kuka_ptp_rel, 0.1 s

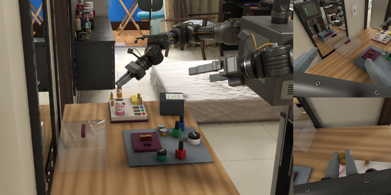R joints 71 60 -76 116 -38 -39 -73, 629 -305 998, 80 20 -57, 24 -97 -1, 14. L joints 19 72 34 126 -70 17 -106, 459 394 1244, 71 -62 -32, -70 -61 -38, 110. Torso joints 744. Base. Camera 801 1455 1577, -16 -93 -34, -99 16 1

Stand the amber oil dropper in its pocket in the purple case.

R: PTP_REL {A1 -1.25, A2 -0.33, A3 -1.37, A4 -1.23, A5 2.98, A6 0.04, A7 -1.76}
R: GRIP(9.1)
L: PTP_REL {A1 -0.04, A2 -0.04, A3 0.11, A4 -0.03, A5 -0.07, A6 0.04, A7 -0.04}
